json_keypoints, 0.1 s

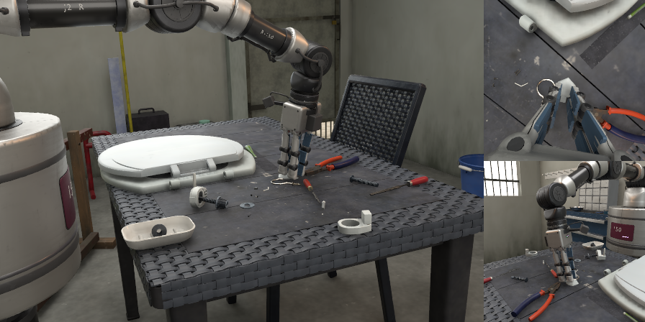R 662 119 30, -10 18 -98, 88 47 0, 19. Camera 175 -869 356, 33 90 -27, 93 -36 -5
{"arm": {"points": [674.5, 97.2, 147.7, 645.4, 110.1, 30.4, 679.5, 128.4, 30.3]}}

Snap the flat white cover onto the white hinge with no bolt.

{"arm": {"points": [674.3, 97.1, 140.7, 645.4, 110.1, 23.4, 679.5, 128.4, 23.4]}}
